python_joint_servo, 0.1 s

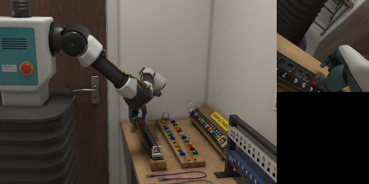R joints 11 44 84 79 -103 -98, 354 -407 66, 1 -1 -100, -17 99 -1, 11, tips 16 30 123, 15 68 126, 6 44 74, -10 40 66, -21 39 60. Torso joints 444. Base. Camera -1207 -419 677, 96 0 -28, 1 -100 1
arm.servo_j([0.193, 0.761, 1.461, 1.380, -1.804, -1.705])
arm.gripper.move(0.011)
arm.move_thumb(0.016, 0.030, 0.123)
arm.move_index(0.015, 0.068, 0.126)
arm.move_middle(0.006, 0.044, 0.074)
arm.move_ring(-0.010, 0.040, 0.066)
arm.move_little(-0.021, 0.039, 0.060)
torso.move(0.444)
base.move(0.000, 0.000, 0.000)

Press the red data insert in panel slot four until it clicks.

arm.servo_j([0.195, 0.752, 1.437, 1.380, -1.805, -1.722])
arm.gripper.move(0.019)
arm.move_thumb(0.014, 0.022, 0.125)
arm.move_middle(0.006, 0.044, 0.075)
arm.move_ring(-0.010, 0.041, 0.065)
